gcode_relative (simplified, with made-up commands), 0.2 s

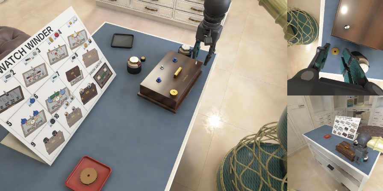R 537 -232 44, 0 1 -100, 87 -49 0, 40. Base. Camera 768 518 653, 0 -65 -76, -100 -4 3

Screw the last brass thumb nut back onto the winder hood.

G91 G1 X0.2 Y-0.5 Z-10.3 A0.0 B0.0 C0.0 S36.0
